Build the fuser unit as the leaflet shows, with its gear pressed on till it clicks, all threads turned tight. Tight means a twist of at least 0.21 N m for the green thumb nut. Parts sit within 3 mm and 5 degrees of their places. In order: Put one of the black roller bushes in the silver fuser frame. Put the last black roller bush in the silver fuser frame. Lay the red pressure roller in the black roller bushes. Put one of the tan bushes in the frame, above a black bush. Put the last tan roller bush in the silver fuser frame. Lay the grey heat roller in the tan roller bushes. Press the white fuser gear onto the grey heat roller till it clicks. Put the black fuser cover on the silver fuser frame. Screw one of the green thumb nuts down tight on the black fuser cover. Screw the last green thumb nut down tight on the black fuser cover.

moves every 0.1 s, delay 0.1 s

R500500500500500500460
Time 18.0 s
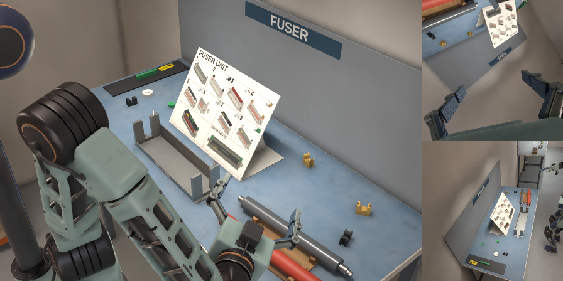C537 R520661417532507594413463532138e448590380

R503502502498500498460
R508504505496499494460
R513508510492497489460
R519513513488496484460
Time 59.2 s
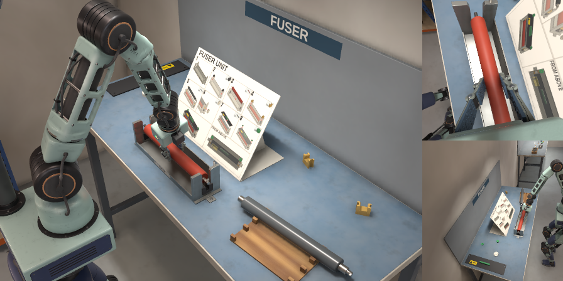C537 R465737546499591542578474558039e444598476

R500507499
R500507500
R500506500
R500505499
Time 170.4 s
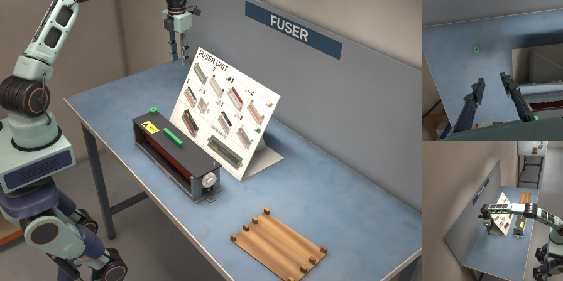C537 R468707650499600498574500433045e398619600

R507510523501471500500
R507512522501472500500
R507513521501472500500
R507515521501471500500
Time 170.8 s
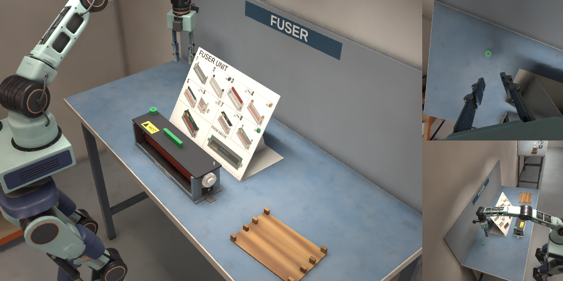C537 R471711660499600499596501472045e405628603

R507517520500471499500
R506520519500471499500
R505523517501472500500
R504527515501471500500
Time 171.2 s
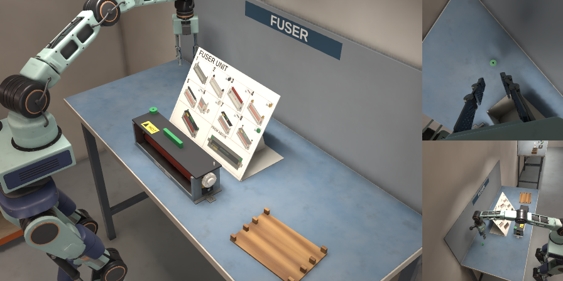C537 R474720668500600498599501516045e412641607

R504528512501472500500
R503526508501476500500
R502522505500481500500
R501515503500487500500
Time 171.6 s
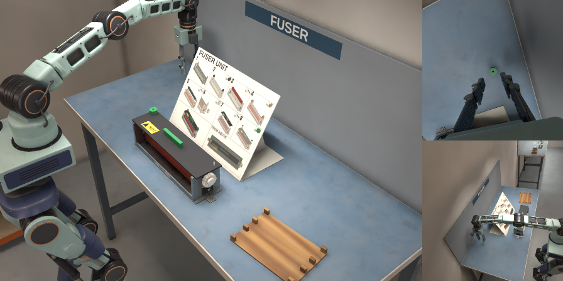C537 R476731672499600499585501552045e416654609

R501511502500492500500
R501507500501494499500
R500507500501495500500
R499504500500497500500
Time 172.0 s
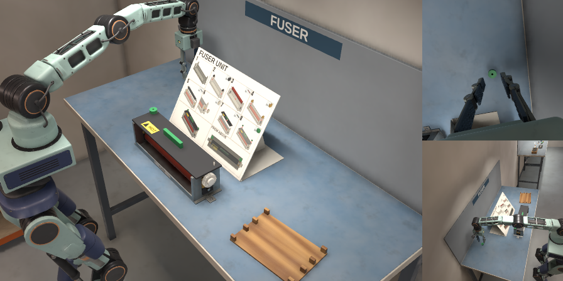C537 R476736673500600499577501563045e417657609

hold
hold
hold
R500508501500497500500
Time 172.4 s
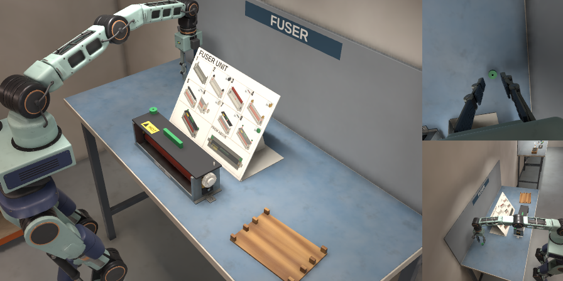C537 R476737673500600499576501565045e417657609

R500517501500495500500
R500522500
R500520500
R500514500
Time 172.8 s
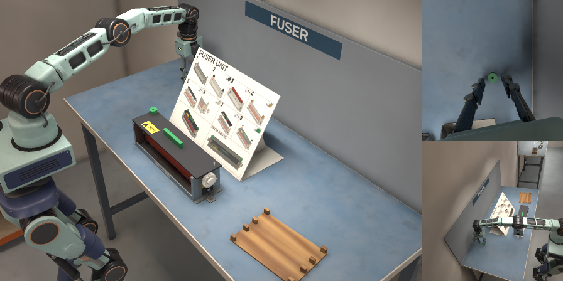C537 R476744673499600499573501568045e417660610

R500510500
R500506500
hold
hold
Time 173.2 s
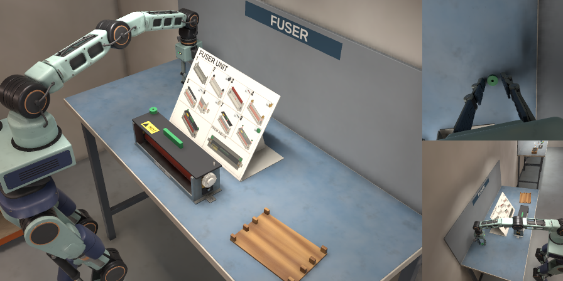C537 R475748673500600499573501568045e417662610

R500499500500500500473
hold
hold
hold
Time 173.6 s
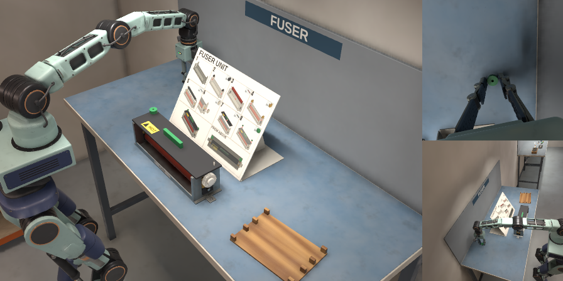C537 R475748673500600499573501568028e417662610

hold
hold
hold
hold
R499486497500499500500
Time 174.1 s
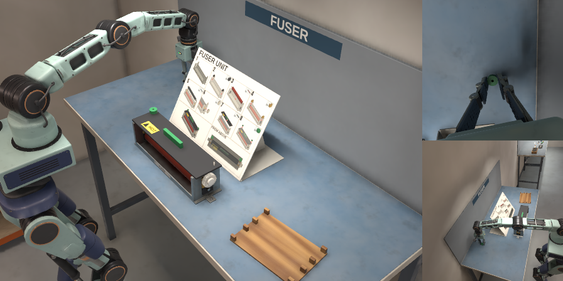C537 R475748673500600499573501568026e417662610

R497471494500498500500
R493460488500496500500e488457495
R490457482500495500500e484448491
R489455476500495500500e483446485
